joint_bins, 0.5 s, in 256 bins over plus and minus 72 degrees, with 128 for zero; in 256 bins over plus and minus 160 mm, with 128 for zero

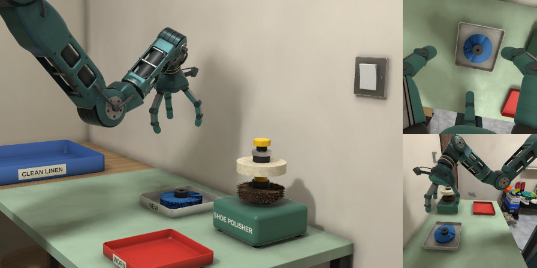R joints -41 34 96 35 -92 134, 434 395 242, 13 16 -98, 14 -98 -15, 114, tips 0 -68 153, 56 32 153, -56 32 153. Torso joints 746. Base. Camera 305 -1165 479, 13 98 -17, 99 -13 1

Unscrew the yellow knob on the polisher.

139 111 155 124 147 134 137 128 139 128 116 121 128 140 121 128 128 128 128 128
